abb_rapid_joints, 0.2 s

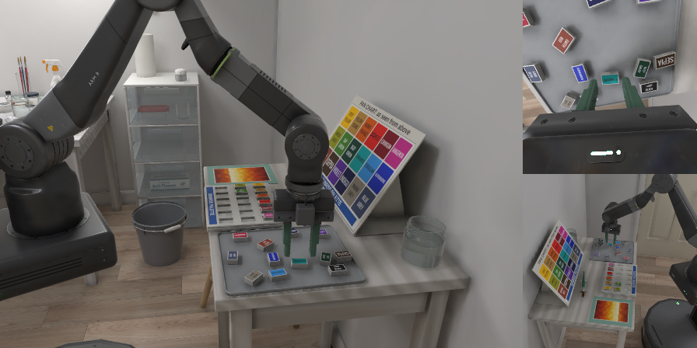R joints 39 50 76 0 53 -98, 452 -406 845, 0 0 -100, 85 -52 0, 39. Torso joints 431. Base. Camera 2 -936 1292, 51 77 -39, 83 -55 2
MoveAbsJ [39.4,50.3,76.2,-0.1,53.3,-98.0], vmax, fine, tool0;
g_MoveTo 39.3;
Set_torso [430.8];
Set_base [0.0,0.0,0.0];

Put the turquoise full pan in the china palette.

MoveAbsJ [39.4,50.4,76.2,-0.1,53.2,-98.0], vmax, fine, tool0;
Set_base [-0.2,0.1,0.0];
